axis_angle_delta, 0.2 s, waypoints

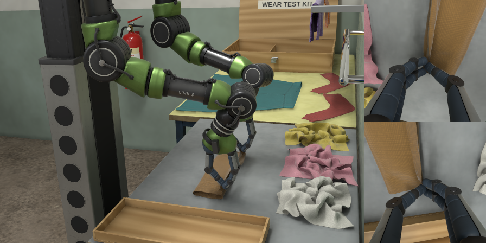R 367 -139 844, 11 0 -99, 99 0 11, 0, tips 0 -6 145, 12 4 147, -12 3 147. L 365 113 844, 11 0 -99, -99 1 -11, 0, tips 0 7 146, 12 -4 147, -12 -3 146. Base. Camera 628 -1185 1405, -32 89 -34, 95 32 -5

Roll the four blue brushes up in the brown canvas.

right position: 0.0 0.0 -0.2; rotation: -0.01 1.00 0.04 0.3; gripper: 0.0; thumb: 0.0 2.3 -1.2; index: 0.0 -1.8 -1.0; middle: 0.0 -1.7 -0.9
left position: 0.0 0.0 -0.1; rotation: 0.04 0.99 -0.13 0.3; thumb: 0.0 -2.4 -1.4; index: 0.0 2.0 -1.0; middle: 0.0 1.6 -0.9
base: 0.0 0.0 0.0
